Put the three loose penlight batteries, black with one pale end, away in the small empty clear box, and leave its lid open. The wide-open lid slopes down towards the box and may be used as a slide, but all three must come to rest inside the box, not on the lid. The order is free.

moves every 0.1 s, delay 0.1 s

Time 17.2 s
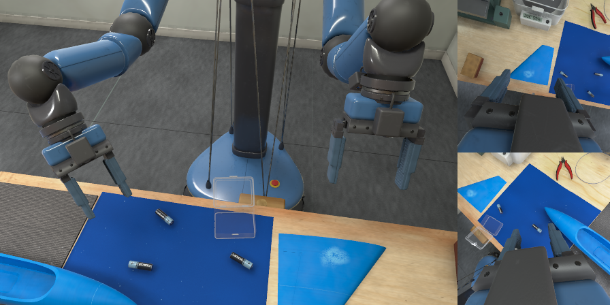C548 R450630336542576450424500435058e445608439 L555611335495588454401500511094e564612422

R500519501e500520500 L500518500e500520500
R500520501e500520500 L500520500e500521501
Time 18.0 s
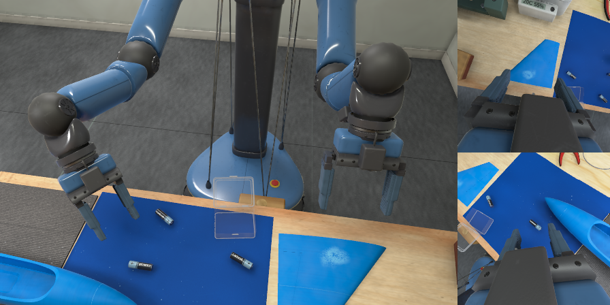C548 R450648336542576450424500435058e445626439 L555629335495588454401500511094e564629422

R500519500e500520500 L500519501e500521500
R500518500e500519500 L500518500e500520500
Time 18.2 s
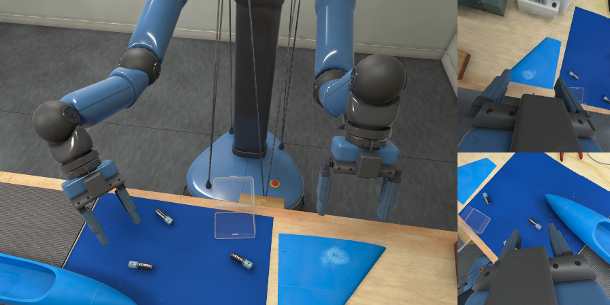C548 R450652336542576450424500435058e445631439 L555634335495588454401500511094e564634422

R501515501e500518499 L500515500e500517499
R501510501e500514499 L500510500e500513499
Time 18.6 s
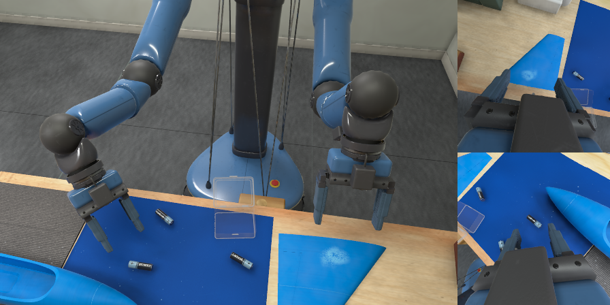C548 R451659336542576450424500435058e445638439 L554641335495588454401500511094e564641422

R500500501
hold
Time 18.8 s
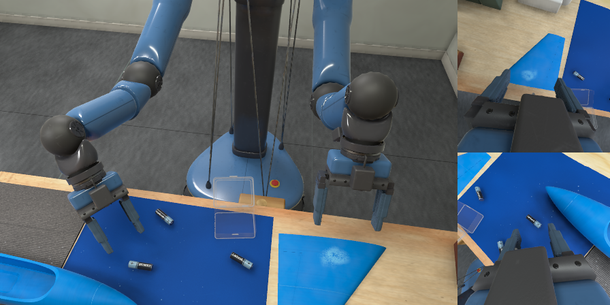C548 R450659336542576450424500435058e445639439 L554641335495588454401500511094e564642422

hold
hold
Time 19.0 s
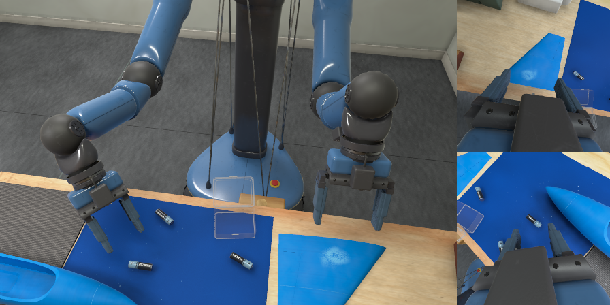C548 R450659336542576450424500435058e445639439 L554641335495588454401500511094e564642422

R504509495
R509517490
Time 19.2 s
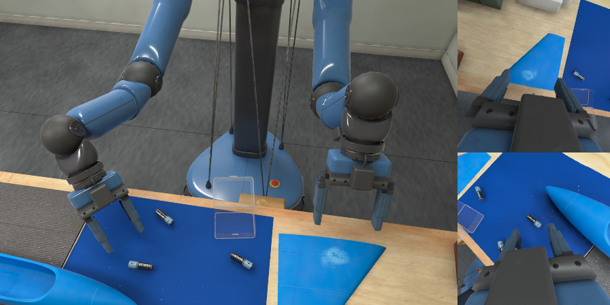C548 R451660336542576450424500435058e445639439 L554641335495588454401500511094e564642422

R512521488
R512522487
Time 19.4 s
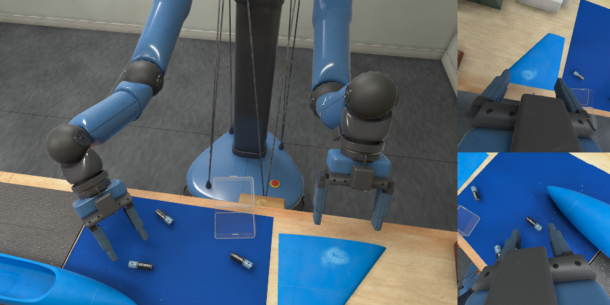C548 R453664333542576450424500435058e446638438 L554641335495588454401500511094e564642422

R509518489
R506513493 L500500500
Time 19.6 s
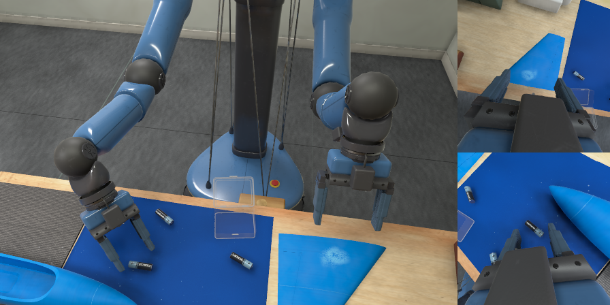C548 R456669330542576451424500435058e448636437 L555641335495588454401500511094e564642422

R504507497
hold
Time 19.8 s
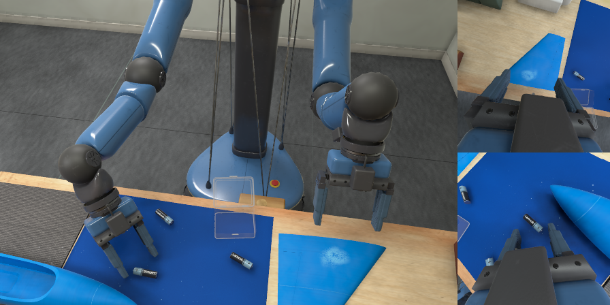C548 R457672329542576450424500435058e449634436 L555641335495589454401500511094e564642422

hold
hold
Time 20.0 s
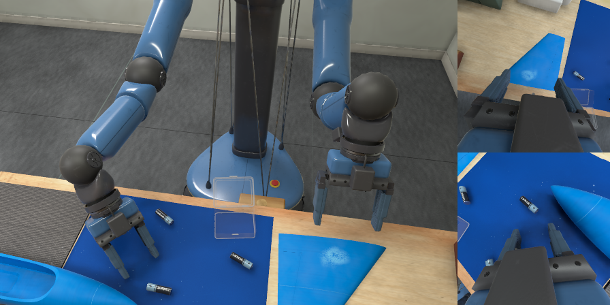C548 R457672329542576450424500435058e449634436 L554641335495588454401500511094e564642422

R502488500499505499507
R505477500499512499500
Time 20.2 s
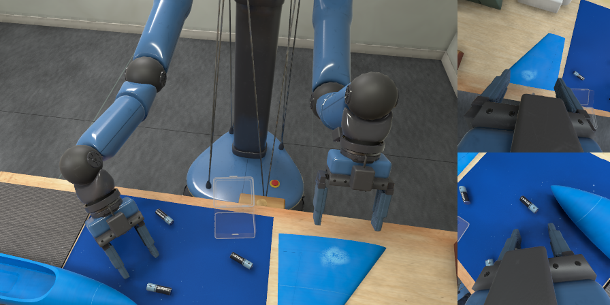C548 R457671329542576450423500436058e449634436 L554641335495588454401500511094e564642422

R509477500499521499500
R512481500498528499500
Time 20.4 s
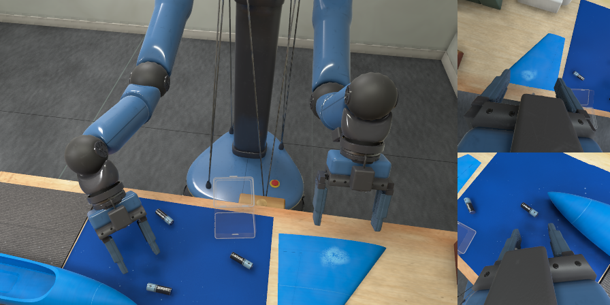C548 R458665329536575444416500446058e451638438 L554641335495589454401500511094e564642422

R513485500498530499500
R513487500498530499500
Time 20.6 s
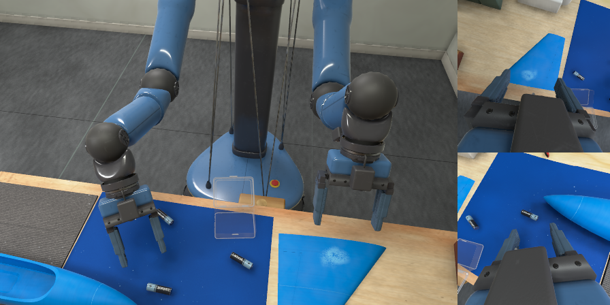C548 R461662329523574436406500466065e455645440 L554641335495588454401500511094e564642422

R513489500498531500500
R514490500498530500500
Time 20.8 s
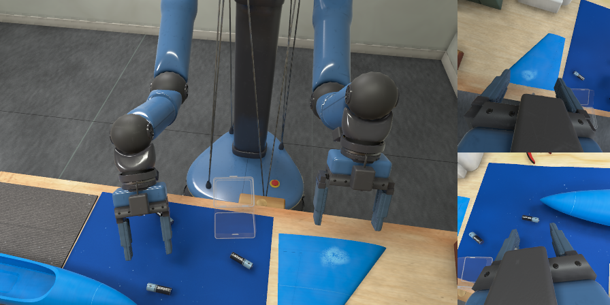C548 R465659329504572431400500494065e465650442 L555641335495588454401500511094e564642422

R516492498498526500500
R516495497498521500500
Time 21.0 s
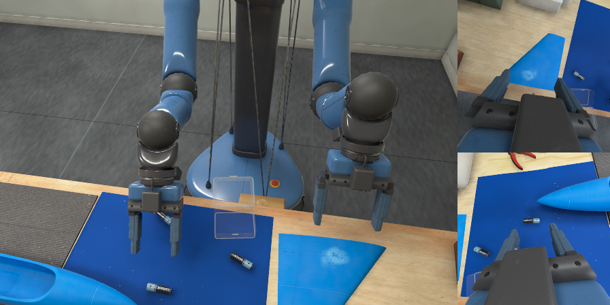C548 R467657329493572431401500510065e468650442 L554641335495588454401500511094e564642422

R510498498499512500500
hold
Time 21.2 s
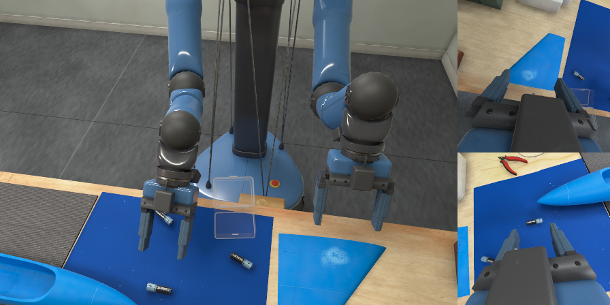C548 R471656328483571431403501524065e473648441 L555641335495588454401500511094e564642422

hold
R500500500
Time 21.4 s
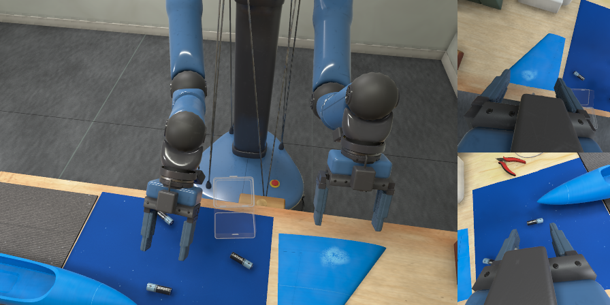C548 R471656328482571432403500525065e474647441 L555641335495588454401500511094e564642422

R500501499
R499508493500499500500
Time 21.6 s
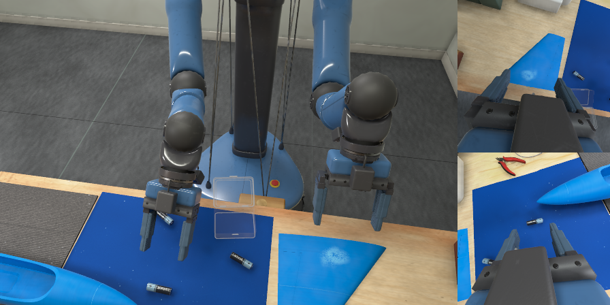C548 R471656328483571432403501525065e474647441 L554641335495588454401500511094e564642422

R496516487500497500500
R494520482500496500500
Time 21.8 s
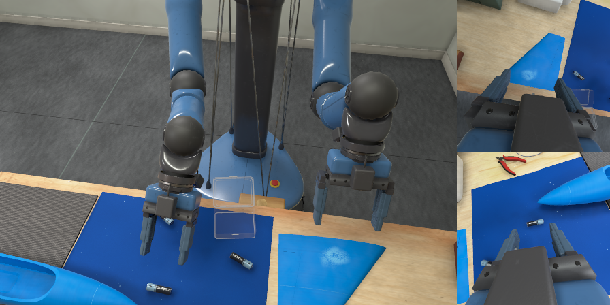C548 R470659326483571431403500524065e474647440 L555641335495588454401500511094e564642422

R494522481500496500500
R495520483500497500500
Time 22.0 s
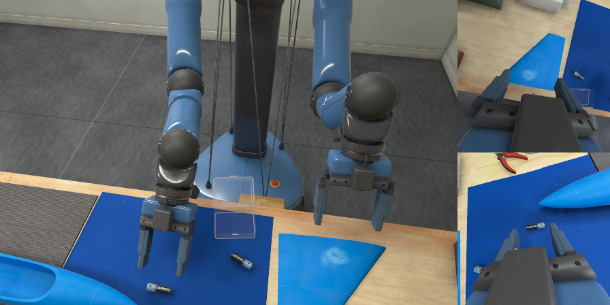C548 R469664321485571431402500521065e473645439 L555641335495588454401500511094e564642422

R496517485
R498512488499499500500
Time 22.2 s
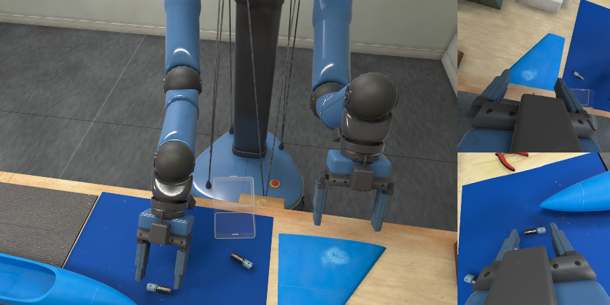C548 R468668318487571431402500519065e472641437 L554641335495588454401500511094e564642422

R499508493
R499504497
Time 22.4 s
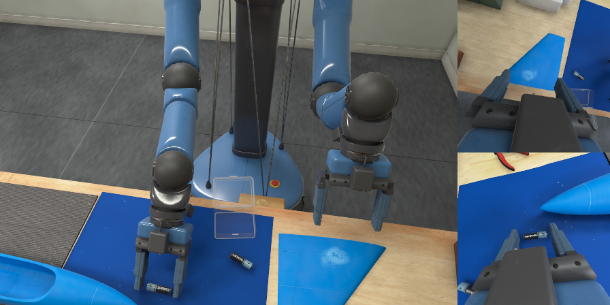C548 R468671315487571430402500519065e471637436 L555641335495588454401500511094e564642422

hold
hold
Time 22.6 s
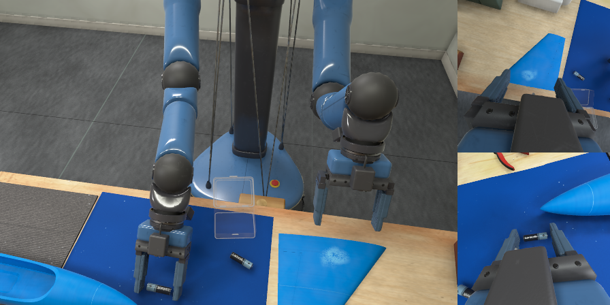C548 R467671315487571430402500519065e471636435 L555641335495588454401500511094e564642422

hold
hold
R500500500500500500470
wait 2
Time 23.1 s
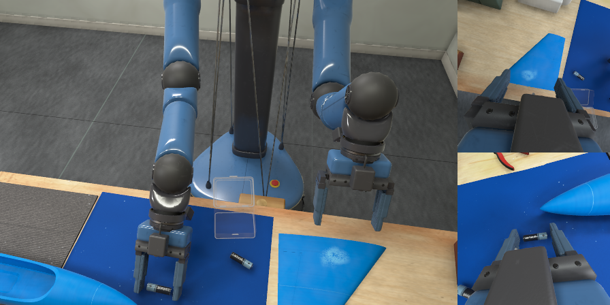C548 R467671315487571430402500519065e471636435 L555641335495588454401500511094e564642422

hold
R500499501
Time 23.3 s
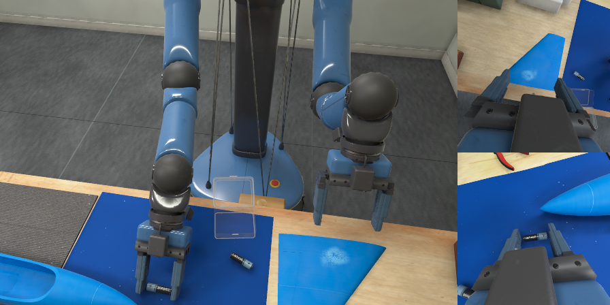C548 R467671315487571430402500519049e471636435 L555641335495588454401500511094e564642422

hold
hold
